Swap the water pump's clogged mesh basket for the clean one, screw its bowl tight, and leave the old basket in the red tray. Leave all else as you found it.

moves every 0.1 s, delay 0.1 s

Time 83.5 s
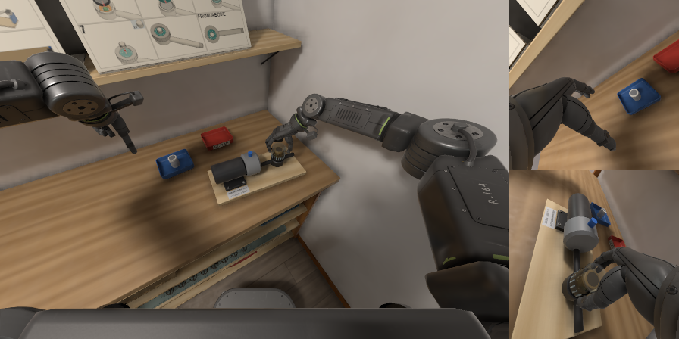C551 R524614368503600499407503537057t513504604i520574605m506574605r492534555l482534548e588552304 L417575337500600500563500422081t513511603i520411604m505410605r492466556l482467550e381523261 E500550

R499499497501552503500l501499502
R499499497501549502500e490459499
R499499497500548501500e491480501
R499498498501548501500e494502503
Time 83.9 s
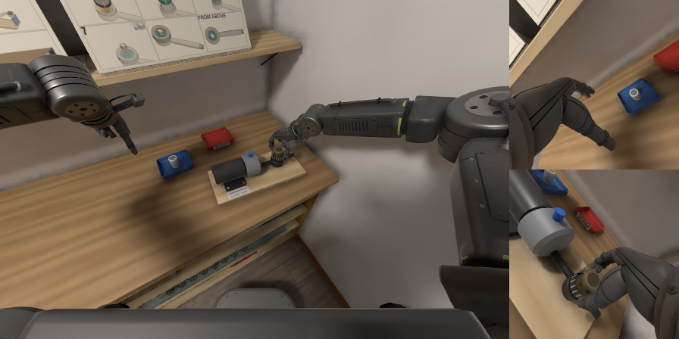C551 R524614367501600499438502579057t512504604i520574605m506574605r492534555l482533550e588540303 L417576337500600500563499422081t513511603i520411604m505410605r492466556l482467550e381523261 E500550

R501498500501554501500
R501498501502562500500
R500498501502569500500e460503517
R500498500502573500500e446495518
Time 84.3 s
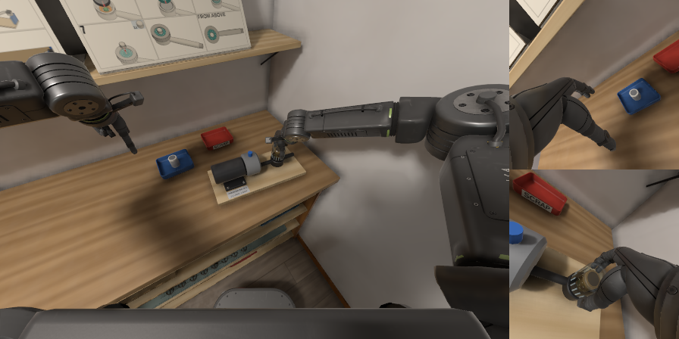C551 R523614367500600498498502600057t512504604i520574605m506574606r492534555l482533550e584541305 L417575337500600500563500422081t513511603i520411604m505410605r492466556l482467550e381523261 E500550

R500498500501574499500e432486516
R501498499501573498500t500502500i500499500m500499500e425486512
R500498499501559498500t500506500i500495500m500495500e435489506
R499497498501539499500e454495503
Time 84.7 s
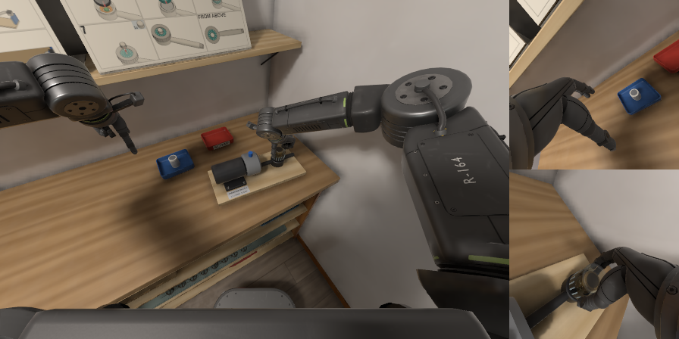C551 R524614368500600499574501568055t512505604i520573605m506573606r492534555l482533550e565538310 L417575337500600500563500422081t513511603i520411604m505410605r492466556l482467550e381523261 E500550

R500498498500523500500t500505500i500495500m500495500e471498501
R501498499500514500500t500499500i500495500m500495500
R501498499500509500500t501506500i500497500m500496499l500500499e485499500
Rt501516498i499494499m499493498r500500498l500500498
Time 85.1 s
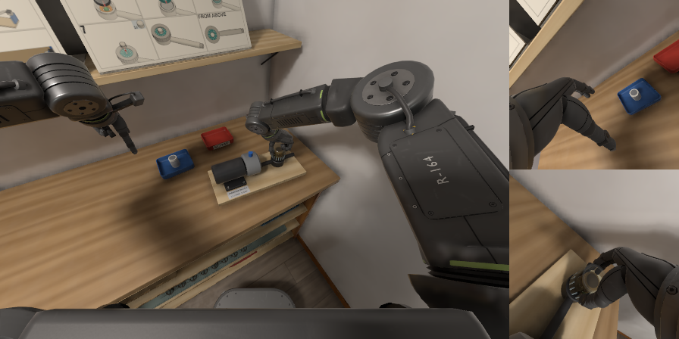C551 R524614367500600500590500543048t512508604i520568605m506568606r492534555l482533550e552536310 L417575337500600500563500422081t513511603i520411604m505410605r492466556l482467550e381523261 E500550

R500499498500490500500t502526496i499491499m499491497
R501499498500470500500t502524496i499490499m499489498r500500497l501500498
R502499498500450500500t502524495i499487498m500487497l501500498e542491496
R502499498500437500500r500500498e559500494
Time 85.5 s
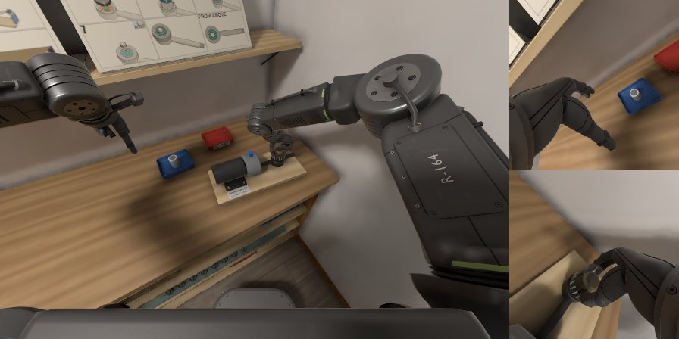C551 R524614367500600500581500559045t513511604i520569605m505569605r492534553l483533548e554534310 L417575337501600500563499422081t513511603i520411604m505410605r492466556l482467550e382523261 E500550

R501499499500430501500r500500498l500500498e569509490
R501499498500427501500r500500498l500500498e569515486
R501498498500427501500e561517484
R501499498500429501500t500524495r500500498l500500498
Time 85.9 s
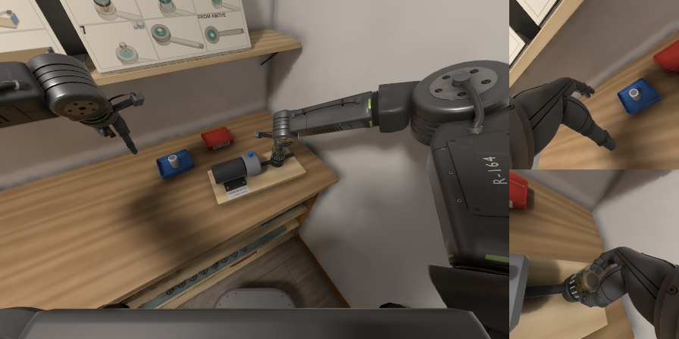C551 R523614367500600498503502600045t514511604i520569605m505569605r492533551l482533545e579536306 L417575337500600500563499422081t513511603i520411604m505410605r492466556l482467550e381523261 E500550

R501499498501434501500
R501498498501441501500
R501498499502447502500t500522496r500501498l500501499e515521496
R501498499501447502500
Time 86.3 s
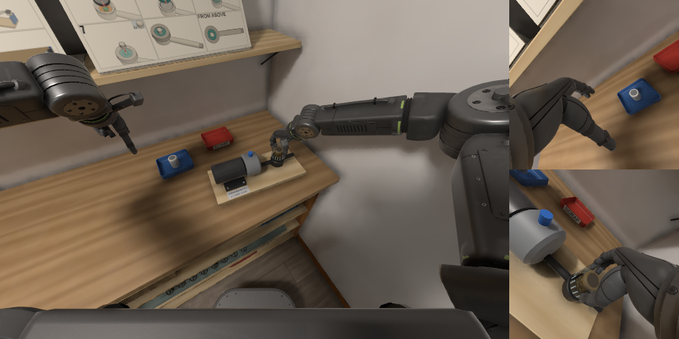C551 R523613367502600498442502582045t512512604i520569605m505569605r492533549l482533544e587538303 L417575337500600500563499422081t513511603i520411604m505410605r492466556l482467550e381523260 E500550

R501498499501444502500
R501499499500440502500
R501499499500434502500i499487499r499501499l500501499
R501499499500434502500e448527521
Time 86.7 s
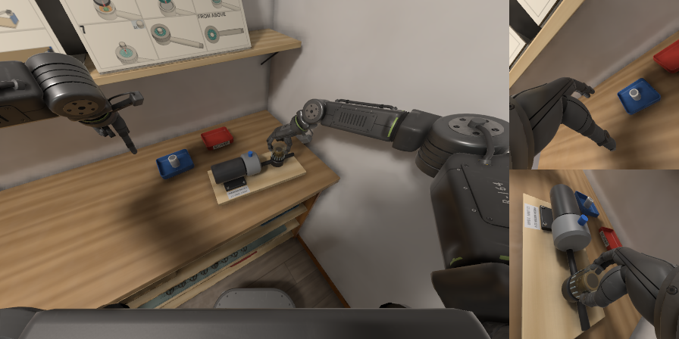C551 R523613368502600500402502520045t512511605i520569605m505569605r492534548l482534543e586555305 L417575337500600500563500422081t513511603i520411604m505410605r492466556l482467550e381523261 E500550

R500498498500450502500
R500498498500469502500t500516497i499491499m500491498
R500499498500483500500t500505500i500498500m500497500
R501499498500493500500t501500500i500501500m500501500
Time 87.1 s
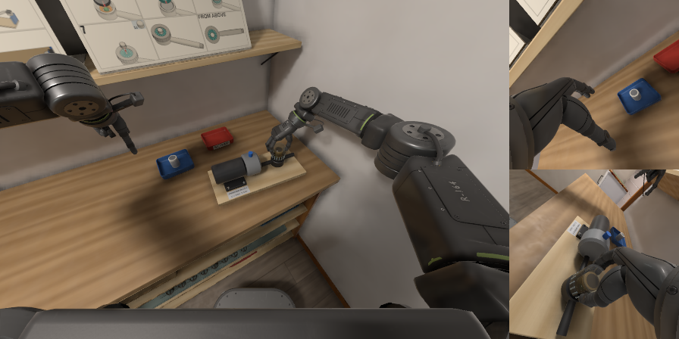C551 R523613367499600500403499475045t512510605i520568605m505569605r491535547l482535543e576558308 L417575337500600500563499422081t513511603i520411604m505410605r492466556l482467550e381523260 E500550

R501499498500514499500t500499500i500502500m500502500
R501499498500536499500t500499500i500503500m500503500
R502499498500555499500t500499500i500503500m500503500e550482481
R502499498501564501500t500494500i500505500m500505500r500500501l500500501
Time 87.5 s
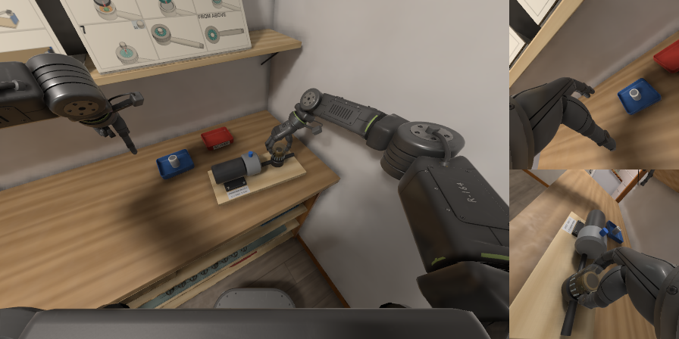C551 R524613368502600500400502504051t512508605i520572605m505572605r491535547l482535543e583556306 L417575337501600500563499422081t513511603i520411604m505410605r492466556l482467550e381523260 E500550

R501499497501562502500t500495500i500503500m500502500r500499505l500498504
R499498497501556503500t500497500r500499504l500499503e509454493
R498498497501551502500i500499500l501498503e493450498
R499499497500548501500r500500502l501500504e488463501
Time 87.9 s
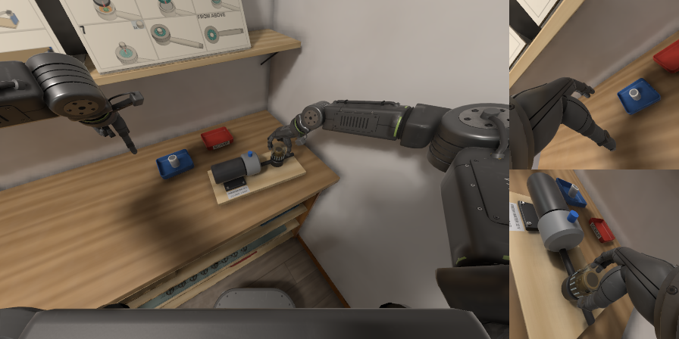C551 R523613368502600500426501567058t512504605i520574605m505574605r491534551l482533546e589542303 L417575337500600500563500422081t513511603i520411604m505410605r492466556l482467550e381523261 E500550

R500499497500548501500t500501500e493490502
R500498499501549501500r500500502e495508504
R501498501502557501500r500500502
R501498502502565500500l500500501
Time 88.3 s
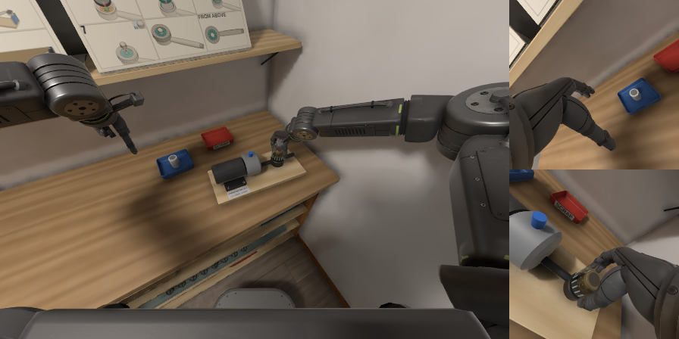C551 R524614367501600498467502594057t512505605i520574605m505574605r491534553l482533549e587539303 L417575337500600500563499422081t513511603i520411604m505410605r492466556l482467550e381523261 E500550

R500498501502571500500r500500502e455502518
R499498500501573499500e439490518
R500499499501574499500e428484515
R500498499501571499500t500502500i500497500m500497500e426485510
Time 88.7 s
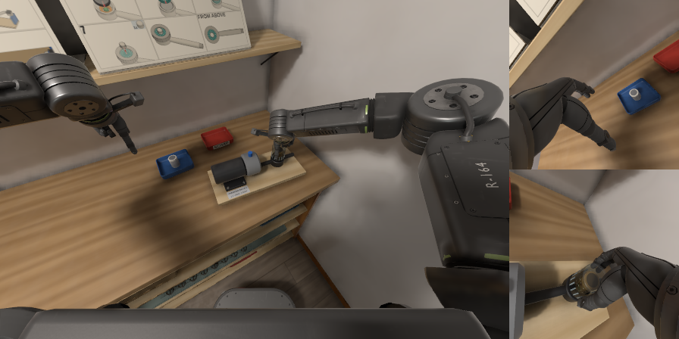C551 R523614367499600499555502584056t512505605i520574605m505574605r491534555l482533550e569538309 L417575337500600500563500422081t513511603i520411604m505410605r492466556l482467550e381523261 E500550

R500497498501553499500t500504500i500495500m500495500e440489505
R500497498501533499500m500495500
R501498498500519499500t500504500i500495500m500495500e475498500
R501499499500512500500t500504500i499500500m500495500
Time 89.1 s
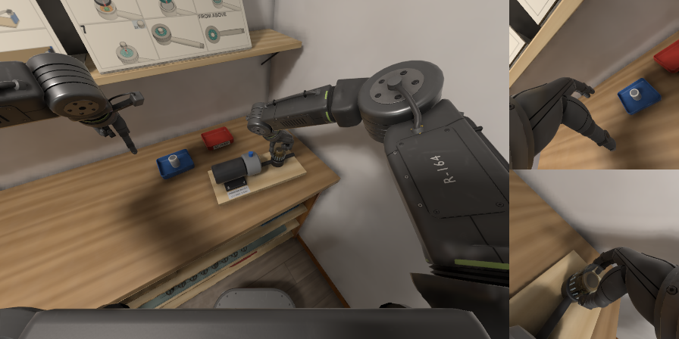C551 R524613367500600500588500547049t512508605i521570605m505569606r491534555l482533550e554535310 L417575337500600500563499422081t513511603i520411604m505410605r492466556l482467550e382523261 E500550

R501499499500508500500t500499500m500495500e486499500
R500499499500502500500t501507500i499496500m500497499
R500499499500484500500t502517498i499491499m500493498r500500498l500500498
R501499498500464500500t503524496i499488499m500489497l501500498
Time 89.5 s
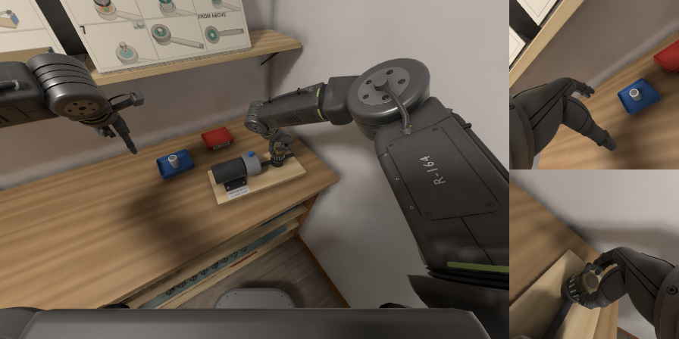C551 R523613368500600500590500543047t512509605i520569606m505568606r491534555l482533550e551535310 L417575337500600500563500422081t513511603i520411604m505410605r492466556l482467550e381523261 E500550

R501499498500446500500r500500498e548494495
R501499498500435500500t502523495i500487498m500487497r500500498l501500498e564505493
R501499499500430501500r500500498
R500499499500428501500r500500498l500500498e567518486
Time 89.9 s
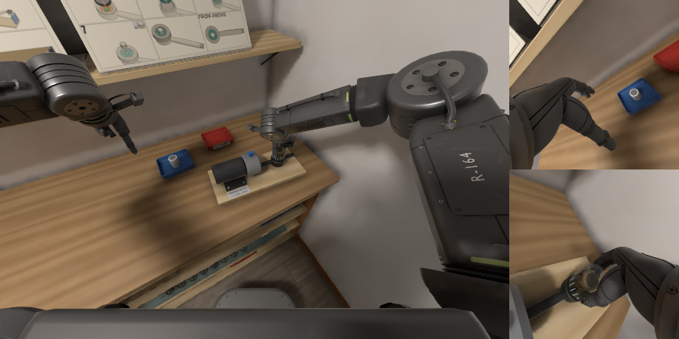C551 R524613368501600499548500588045t513511604i520568605m505568605r492534552l483533547e564532309 L417575337501600500563499422081t513511603i520411604m505410605r492466556l482467550e381523261 E500550

R500499498500428501500
R500499497500430501500t501523496r500500498l500500498
R500499497501436501500
R501498498501443501500
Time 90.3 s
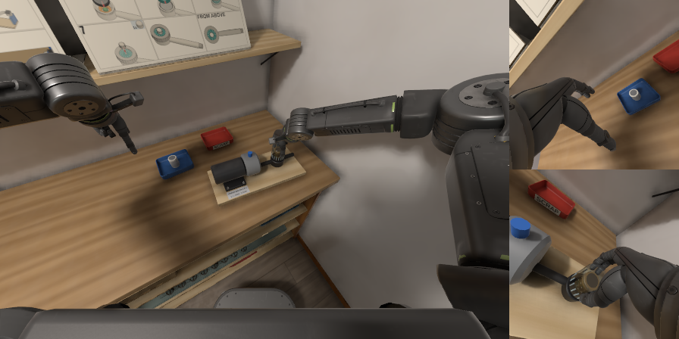C551 R523613367501600498468502595045t512511604i520569605m505568605r492534550l482533546e584537304 L417575337500600500563499422081t513511603i520411604m505410605r492466556l482467550e381523260 E500550

R501498499501448502500r500501498l500501498
R501498499500448502500
R501498499500444502500e498545505
R501498499499439501500
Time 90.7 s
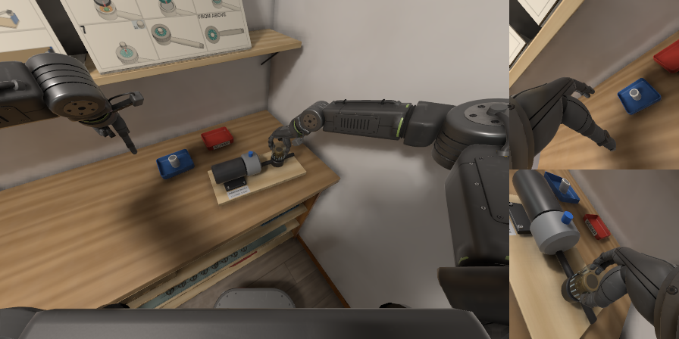C551 R524613368502600500414502550045t512511604i521569605m505568605r492535548l482534543e590548303 L417575337500600500563500422081t513511603i520411604m505410605r492466556l482467550e381523261 E500550

R501497499499433502500t504522496r500501499l500501499
R500495498499437502500
R500495497500451503500
R500495497500468502500
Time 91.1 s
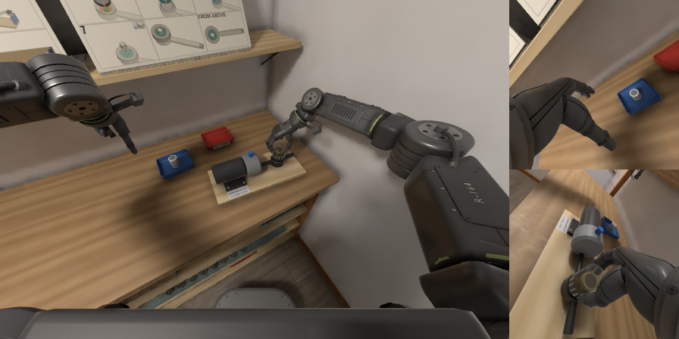C551 R524612368501600500401501488045t514511605i521568605m505567605r492535547l482535543e581557307 L417575337500600500563500422081t513511603i520411604m505410605r492466556l482467550e381523260 E500550

hold
Rt500523495i498487498r499501499
hold
hold
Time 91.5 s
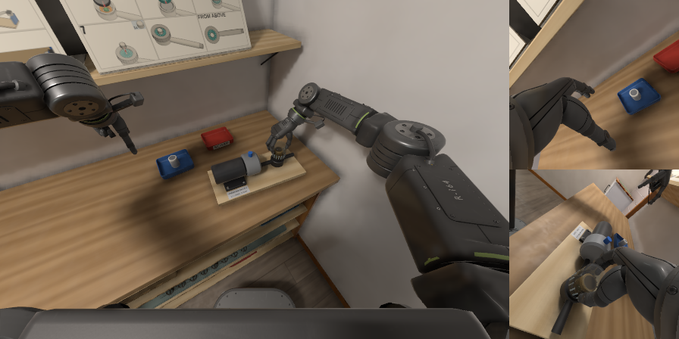C551 R523611367500600499405499468045t514510605i520568605m505567605r491536547l482535543e572559310 L417575337500600500563500422081t513511603i520411604m505410605r492466556l482467550e381523261 E500550

hold
hold
hold
R500499498
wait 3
R501491498500501500500 L510501501501503500500t500495501i500508501m500506500
